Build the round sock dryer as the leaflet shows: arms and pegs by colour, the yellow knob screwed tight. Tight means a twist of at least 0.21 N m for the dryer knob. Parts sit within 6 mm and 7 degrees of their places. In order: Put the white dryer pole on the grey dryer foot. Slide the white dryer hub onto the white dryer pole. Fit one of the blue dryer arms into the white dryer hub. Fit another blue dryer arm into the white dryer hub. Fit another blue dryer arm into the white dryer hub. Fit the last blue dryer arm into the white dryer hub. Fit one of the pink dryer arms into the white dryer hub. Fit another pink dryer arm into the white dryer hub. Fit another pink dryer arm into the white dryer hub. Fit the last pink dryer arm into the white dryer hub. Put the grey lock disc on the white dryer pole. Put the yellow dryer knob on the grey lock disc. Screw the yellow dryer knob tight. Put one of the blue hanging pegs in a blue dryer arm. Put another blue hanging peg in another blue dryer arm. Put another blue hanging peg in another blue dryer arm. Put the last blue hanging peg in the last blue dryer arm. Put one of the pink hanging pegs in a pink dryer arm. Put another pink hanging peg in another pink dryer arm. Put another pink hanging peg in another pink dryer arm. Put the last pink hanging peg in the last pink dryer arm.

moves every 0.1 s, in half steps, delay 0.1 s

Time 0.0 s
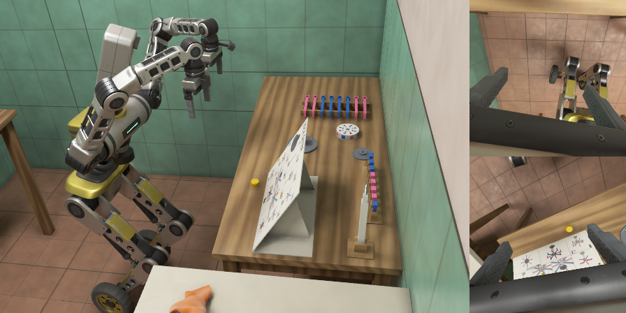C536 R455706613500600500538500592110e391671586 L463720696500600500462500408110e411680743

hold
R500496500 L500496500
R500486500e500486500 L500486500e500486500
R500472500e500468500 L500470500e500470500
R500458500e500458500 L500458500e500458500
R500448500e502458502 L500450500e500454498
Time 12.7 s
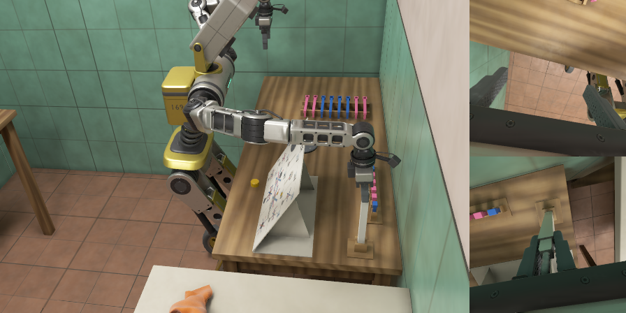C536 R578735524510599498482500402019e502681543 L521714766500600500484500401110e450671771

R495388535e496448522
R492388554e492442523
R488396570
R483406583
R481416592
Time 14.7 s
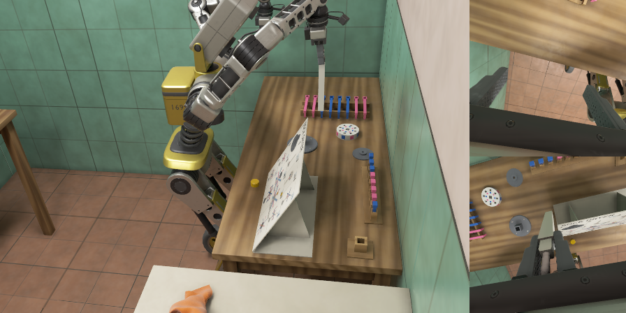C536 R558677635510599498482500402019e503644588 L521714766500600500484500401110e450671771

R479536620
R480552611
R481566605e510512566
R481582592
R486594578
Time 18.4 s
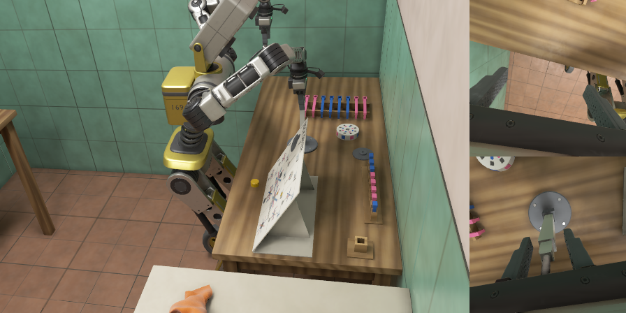C536 R550746676509600499481501402046e519665615 L521714766500600500484500401110e450671771

R500478500 L515512486500506500500
R500454500 L531526471500512500500
R502436499 L550542455500520500500
R500426500 L565554441500530500500
R499420496 L575564432500538500500
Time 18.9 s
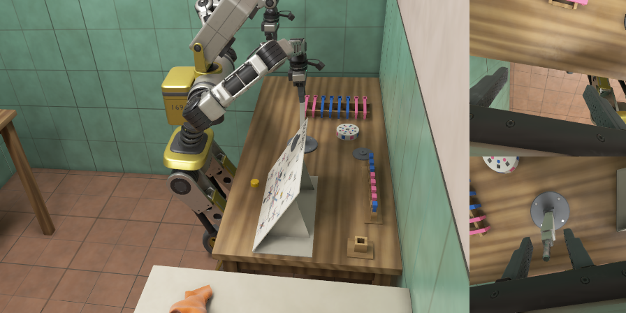C536 R550733676509600499481501402046e516661613 L531722756500600500469500405110e462674776

R497420488 L574564430500542500500
R491436473 L566554439499538498500
R488454462 L554546448499532498500
R486462454 L550542453499528498500e597640499
R477470432501500502500 L558550447498532501500e607644475
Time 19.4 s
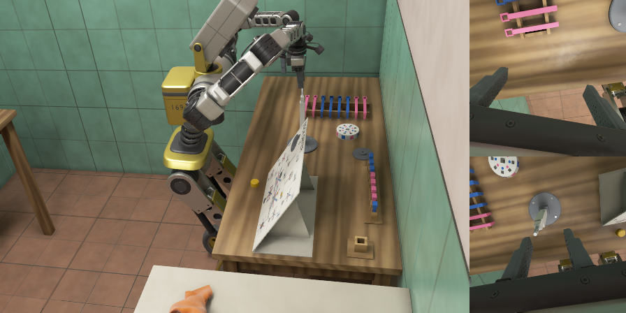C536 R547716667510600499482501402046e512653604 L549738739500600500438500422110e490700780

R467482401499500504500 L571560435498536501500e604606457
R462494384500500506500 L579562425502538499500e597560451
R459500380500500506500 L579564425502532499500e586532450
R459506380500500506500 L580566427499520498500e577528446
R459506380500500506500 L578566429499508498500
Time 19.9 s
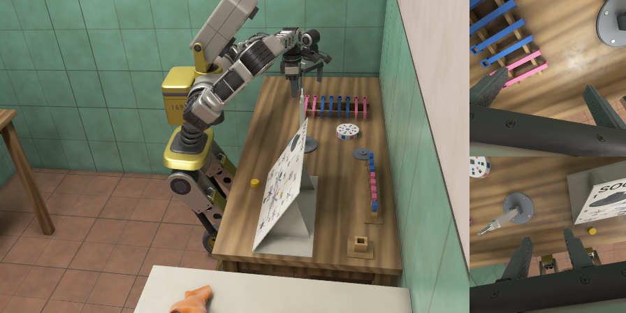C536 R537715639506600500482501402046e503649575 L568753722499600500420499441110e515718767

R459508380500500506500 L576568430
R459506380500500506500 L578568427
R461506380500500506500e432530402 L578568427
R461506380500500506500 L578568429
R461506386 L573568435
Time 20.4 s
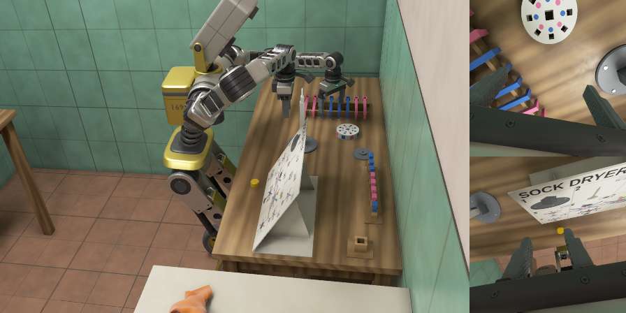C536 R527716607501600501482501402046e486656547 L589771702499600500419499441110e532728745

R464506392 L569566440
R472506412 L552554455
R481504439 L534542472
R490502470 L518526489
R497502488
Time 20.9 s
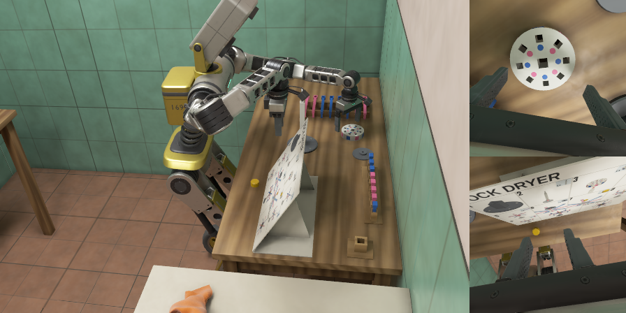C536 R520717588500600501482501402046e472668533 L601784691500600500419500441110e539730728

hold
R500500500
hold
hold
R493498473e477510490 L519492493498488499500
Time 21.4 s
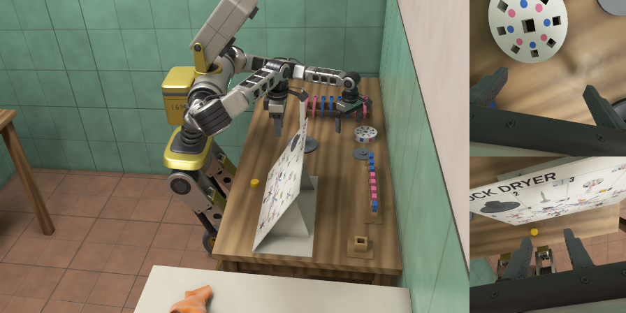C536 R520717587500600500482500402046e472668533 L601784691500600500420500440110e539730728

R487498445 L539482483495476495500
R485500438500500500500 L557472472488468487500
R485500446 L568472469482464480500
R491498467 L562484475483476482500
L545502482488492485500
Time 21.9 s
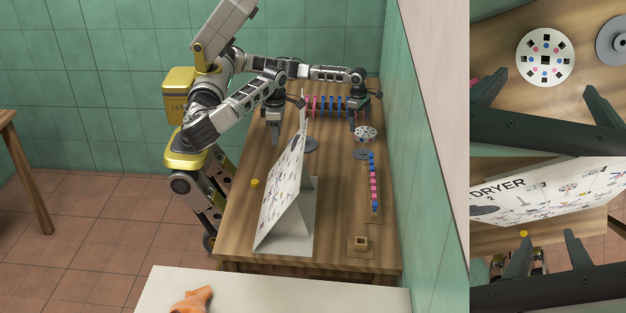C536 R516717574500600501482501402046e463677528 L616779684514598489437500422110e542726720

R500500500 L526522489
L511532495497500497500
L503522497
hold
hold
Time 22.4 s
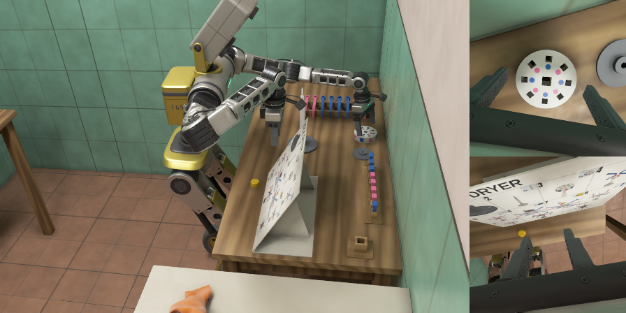C536 R516717574500600500482500402046e463677528 L618783683516598487437500422110e542728717

hold
L500518500
L501536502
L500542500
L500536500
L500522500
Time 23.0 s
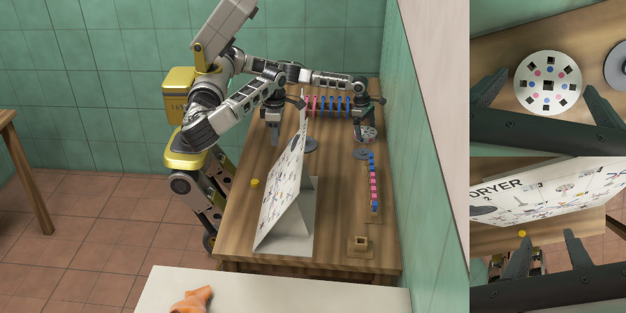C536 R516717574500600500482500402046e463676528 L619790683516598487437500422110e542730714

L500508500500500500460
L500500500500500500460
L500498500500500500460
L500498500500500500490
L500498500500500500490
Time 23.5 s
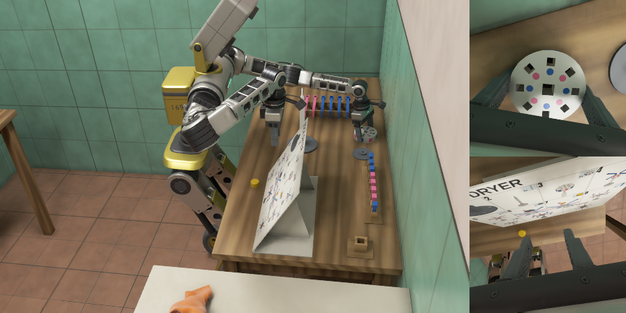C536 R516717574500600500482500402046e463676528 L618792683516598487437500422092e542730714

L500498500500500500490
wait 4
L500480500
L498456499500498500500
L489428499500494500500e502482539
L478408496500490500500
L461400492500488500500
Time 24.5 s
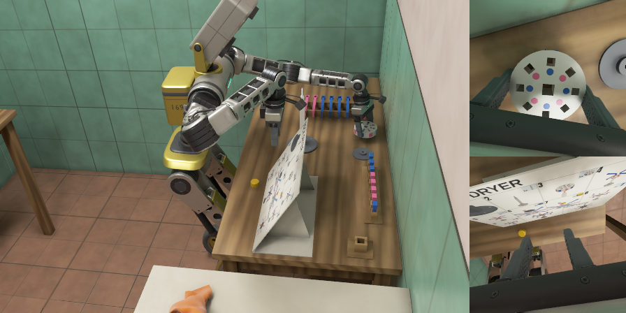C536 R516717574500600500482500402046e463677528 L616778683517598488440500420092e542727721

L445402488500488500500
L430408488501486502500
L424414486499484502500
L419418483499484502500
L419420483501484502500e499474525
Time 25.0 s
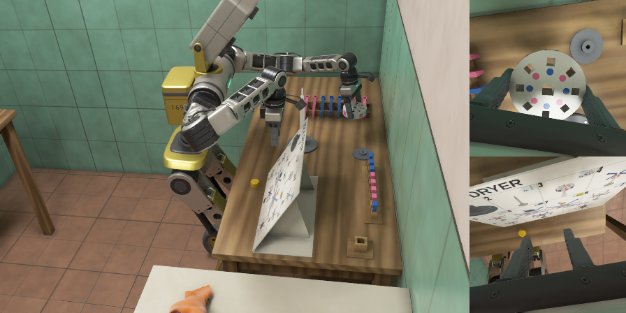C536 R516717574500600500482500402046e463677528 L600756680519598489450500413092e539725733

L419418483501484502500e503446532
L417418483501484502500e504422536
L417420483501486502500e503412528
L419420483499486502500e500408523
Re500502500 L423426484499488502500e496410518
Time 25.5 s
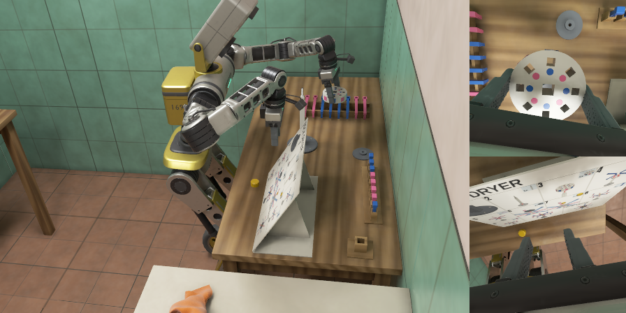C536 R516717574500600500482500402046e463676528 L578734675521598493463501407092e540705741

L429438484499490502500e494418508
L445460488e491436506
L462480492501498502500
L480492495
hold
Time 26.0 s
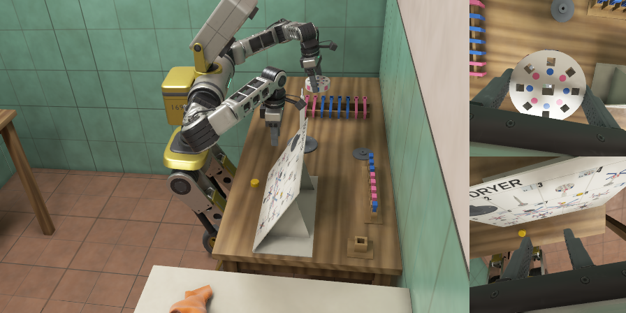C536 R516717574500600500482500402046e463677528 L563722672520598494469500405092e539692742

hold
hold
L481500507
L462502512
L451500517e483490528
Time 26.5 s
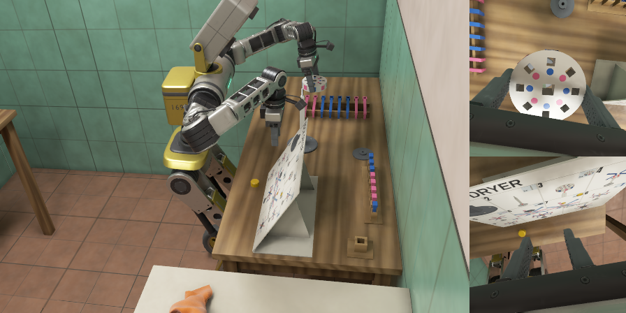C536 R516717574500600500482500402046e463677528 L559722673520598494469500405092e537692744

L451500517e479478529
L462502512e484484519
L475504507e492496510
L488506503e497502505
L498508501e500504500
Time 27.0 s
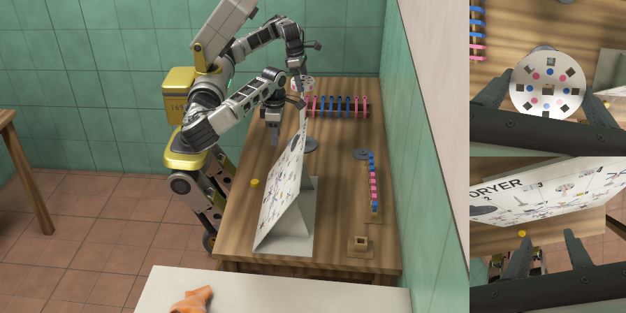C536 R516717574500600500482500402046e463677528 L550723676520598494469500405092e534690749

L500514500e499506504
L500520500
L500530500
L500538500
L500538500
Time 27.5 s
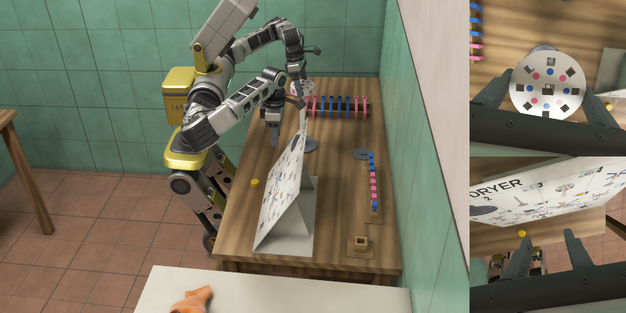C536 R516717574500600500482500402046e463677528 L550730676520598494469500405092e534693750

L500534500
L500534500
L500532500
L500526500
L500518500
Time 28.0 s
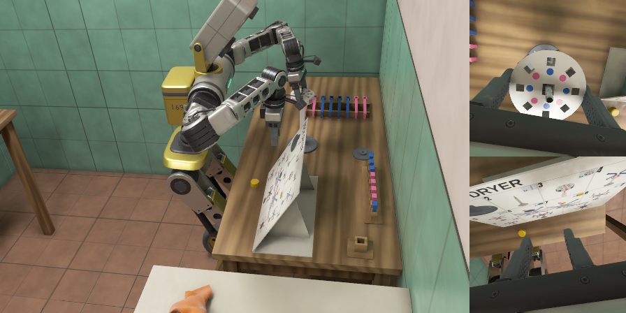C536 R516717574500600500482500402046e463677528 L551739676520598494469500405092e534697751

L500510500
hold
hold
L500504500500500500518
hold
hold
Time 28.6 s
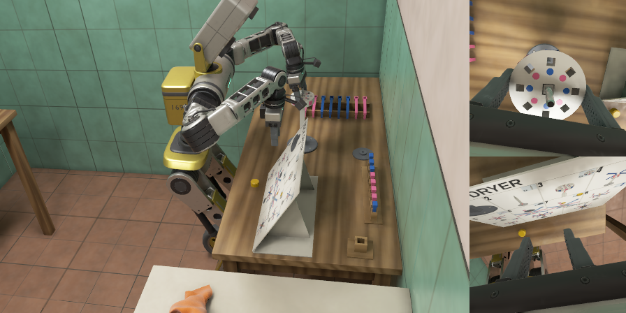C536 R516717574500600500482500402046e463677528 L551741676520598493469500405110e534698751

hold
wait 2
L500476500
L501452502500498500500
L508444506500492500500
L519450516500482500500
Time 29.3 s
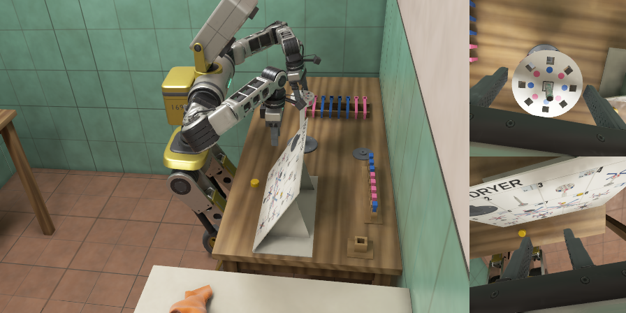C536 R516717574500600500482500402046e463677528 L551734676520598494470500405110e534695750

L545466535501468502500
L571486557501454504460
L583512575500440508460e483506523
L580534582499430511460e483514523
L565558586497422511460e480522526
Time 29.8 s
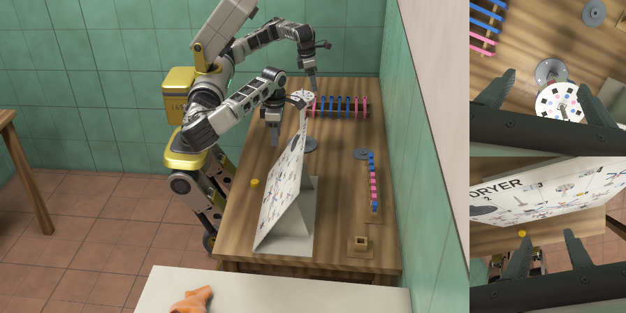C536 R516717574500600500482500402046e463677528 L567730690517599501511500401070e531694755

L549576588497420511462e477526529
L532588587495418512500
L520594582492420510500
L511600578492422508500
L508600575491426505500
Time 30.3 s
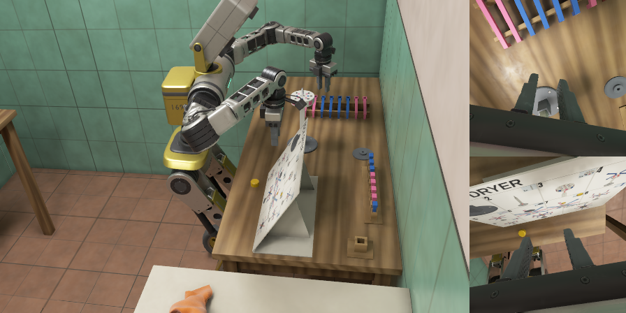C536 R516717574500600500482500402046e463677528 L577752713502600503576500435028e523703763

L508600566494436502500
L507596556498448501500
L504578538500466500500
L501554520499482498500
L500526506
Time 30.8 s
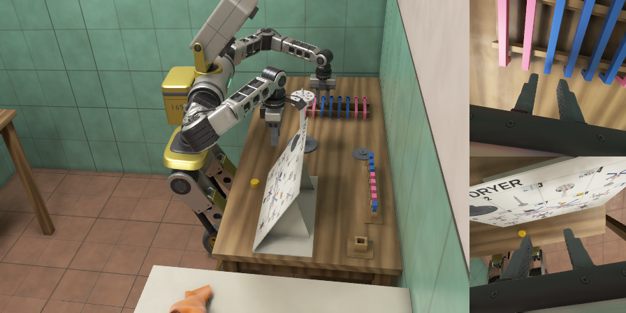C536 R516717574500600500482500402046e463677528 L579776728500600500597500478028e518710766

L501508502
hold
hold
L499514496
L499526496
L499532498501500502500
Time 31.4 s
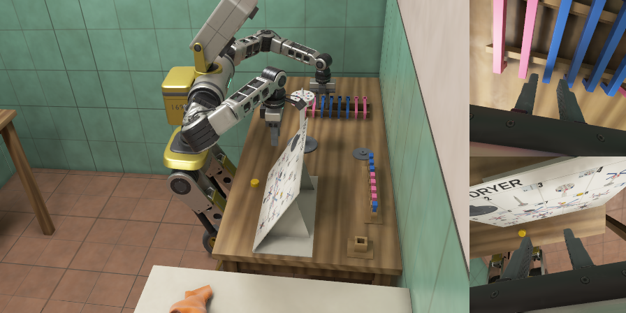C536 R516717574500600500482500402046e463677528 L579781728501600500598499479028e519711766

L500528500
L499518498
L500506500499500498471e502496499
L500500500
L500498500500500500500
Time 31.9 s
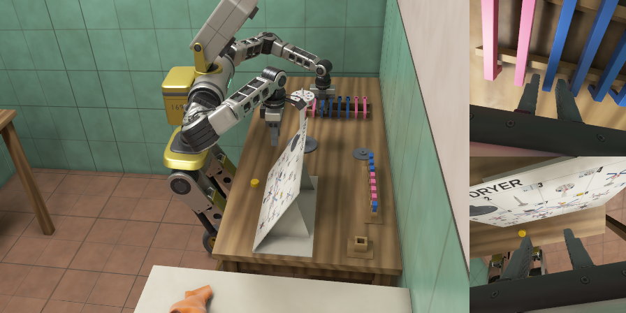C536 R516717574500600500482500402046e463676528 L578785728500600500598500479011e519712765

hold
hold
L500500500
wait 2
L500478500
L500452500
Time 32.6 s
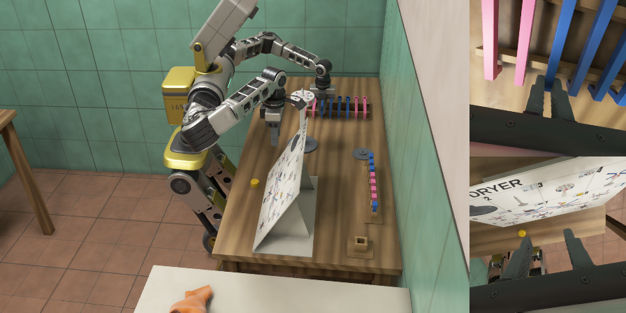C536 R516717574500600500482500402046e463676528 L578784728500600500598500479011e519712765

L500430500500506500500
L498416499500516500500
L498398492500532500500
L494386485501548502500
L491380473501560502500e511464495
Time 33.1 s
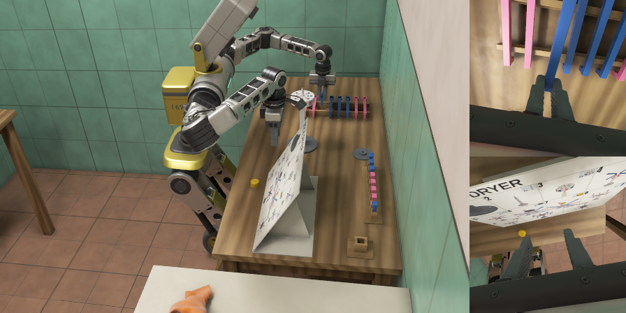C536 R516717574500600500482500402046e463676528 L578762727501600500593499462011e518705767

L487382460501568502500e517458485
L480392443500572500500
L474404428500574500500
L470418413500574500500
L465430402501574502500
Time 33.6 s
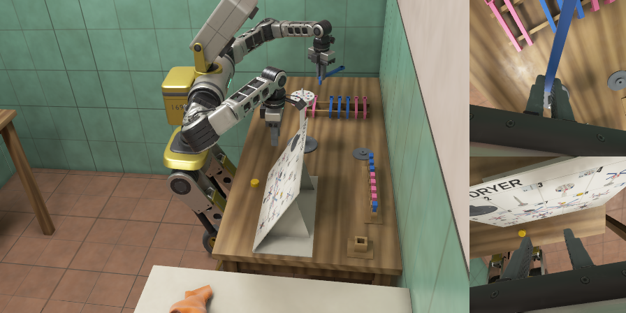C536 R516717574500600500482500402046e463677528 L572731709501600500544499410011e525696761

L462450392501570502500e542462449
L461466388500566500500e539452444
L462486390500558500500e534456443
L465502400498546501500e532474444
L474514426498528501500
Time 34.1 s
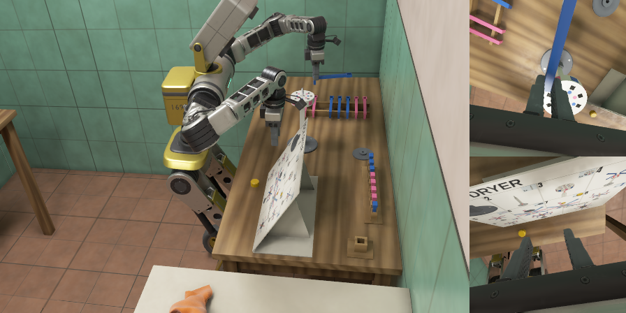C536 R516717574500600500482500402046e463677528 L563723683500600501491501400011e535686745

L484518457498514501500
L495512481
L498504494
hold
hold
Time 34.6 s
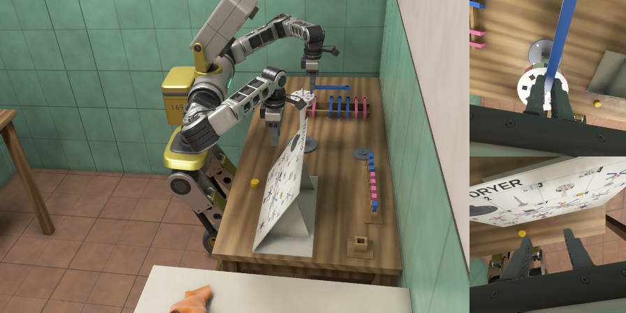C536 R516717574500600500482500402046e463677528 L559726675500600500481500402011e538686742

L501506502
L499512502
L498516501
L500518500
L502524499
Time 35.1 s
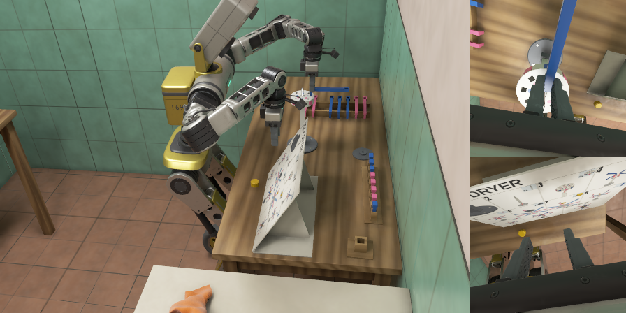C536 R516717574500600500482500402046e463677528 L559729675500600500481500402011e538688742

L501526502
L500522500
L500518500
hold
hold
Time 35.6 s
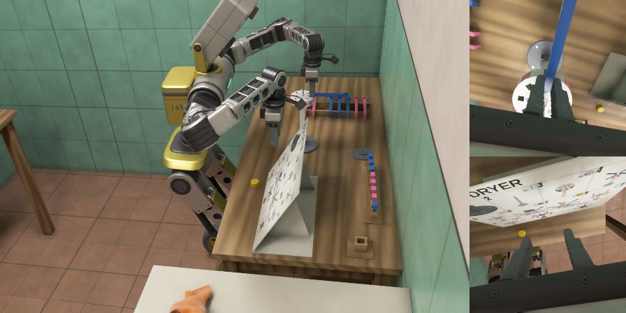C536 R516717574500600500482500402046e463677528 L559734675500600500481500402011e538690743

hold
L500502500500500500510
L500502500500500500509
hold
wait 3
L500480500
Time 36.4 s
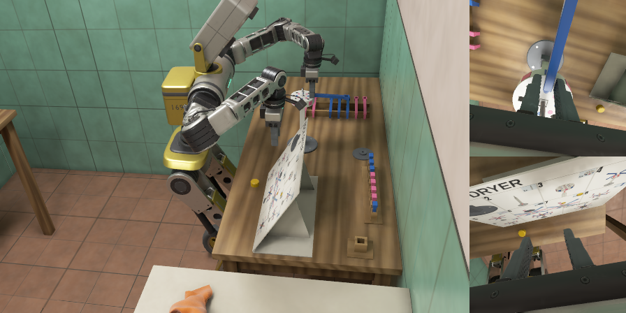C536 R516717574500600500482500402046e463677528 L559735675500600500481500402020e538691743

L501462502500496500500
L508460512500490500500
L517472531500480500500
L532492556500466500500
L544516577500454500508
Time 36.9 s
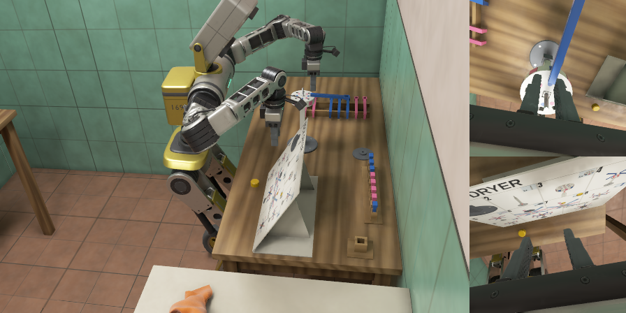C536 R516717574500600500482500402046e463677528 L562727679500600500493500400020e535688746

L549538588500444500500e468516550
L549554590500436500500
L546566585500430500500
L544576579502426499500
L541582576502426499500
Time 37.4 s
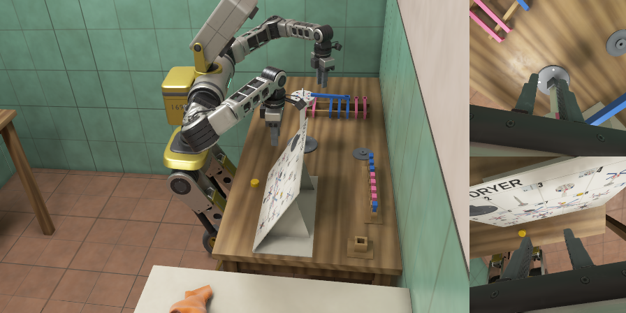C536 R516717574500600500482500402046e463677528 L575740703500600499549500413028e528695758

L538588571500428500500
L537592567500430500500
L535594561502434499500e495526505
L529594554501444498500e497522503
L525588545499454498500
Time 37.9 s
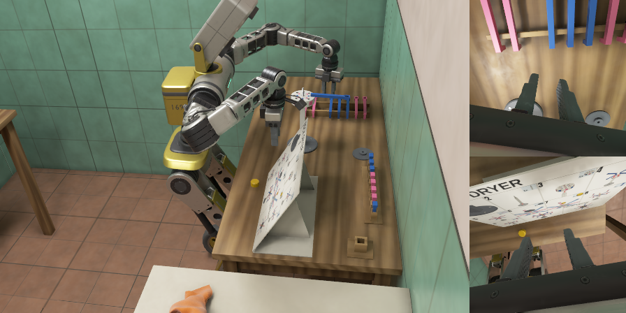C536 R516717574500600500482500402046e463677528 L585765721499600500592501461028e525703761

L516570529500470500500
L509548512499486498500
L503524503
hold
hold
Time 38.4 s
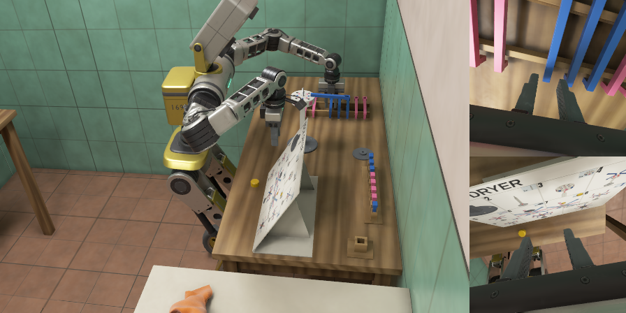C536 R516717574500600500482500402046e463677528 L588779726500600500598500479028e526707760

hold
L499512498
L499526496
L499532496
L499528498
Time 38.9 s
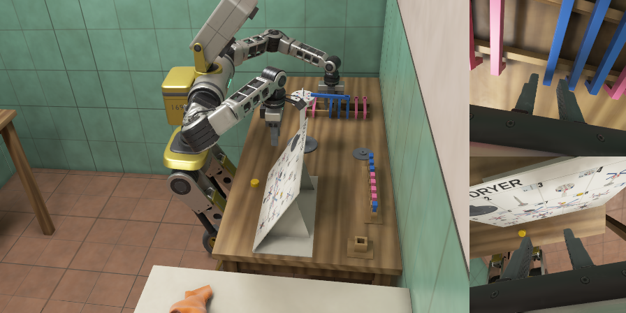C536 R516717574500600500482500402046e463677528 L588783726500600500598500479028e526709759

L500518500
L500506500500500500472
hold
L500500500
hold
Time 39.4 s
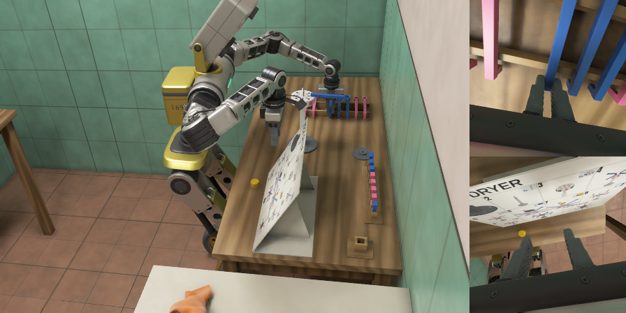C536 R516717574500600500482500402046e463677528 L588785726500600500598500479011e527710759

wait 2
L500480500
L500456500
L499436498500506500500
L496424493500518500500
L486410479500540500500e496464507
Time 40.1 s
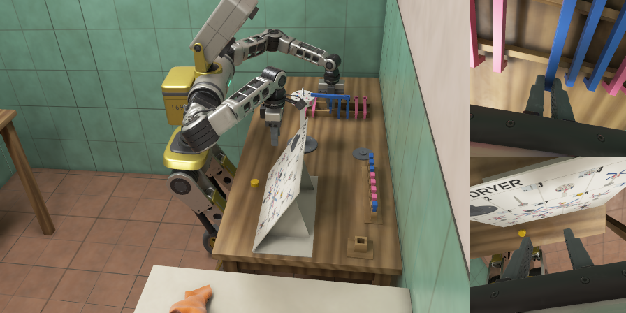C536 R516717574500600500482500402046e463677528 L587773725501600500596499473011e525706761

L475400463501562502500
L468400453502578501500
L465404447500588500500
L464406445500592500500
L462412444501592502500e512466484
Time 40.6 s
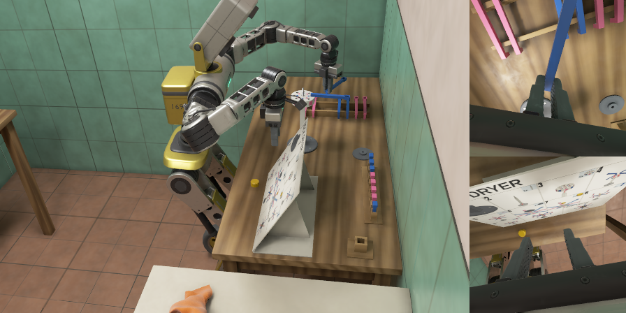C536 R516717574500600500482500402046e463676528 L580749714501600500561499421011e525697761

L464418443501592502500e514466482
L464420445501592502500e515470479
L462424444500592500500e517470477
L461428442500592500500e519472472
L460430438500592500500e518464468
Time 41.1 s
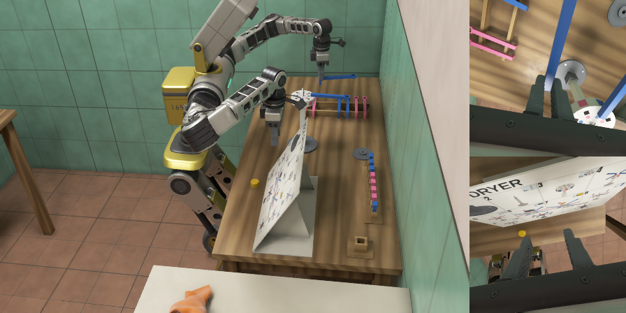C536 R516717574500600500482500402046e463676528 L569725697501600500470500405011e529689755

L458432437501592502500e513448465
L455436433501592502500e510438460
L454440430498590501500e507440457
L454454430498582501500e508450454
L455470433500572500500e513468455
